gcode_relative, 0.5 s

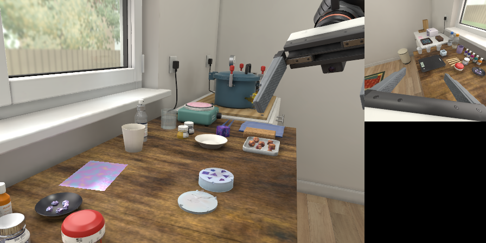R 231 578 253, -44 71 -55, 89 39 -21, 128. Camera -45 887 314, 88 -39 -26, -40 -92 4

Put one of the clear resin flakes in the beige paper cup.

G91 G1 X51.9 Y5.1 Z-33.5 A-5.2 B-8.5 C6.8 S70.2
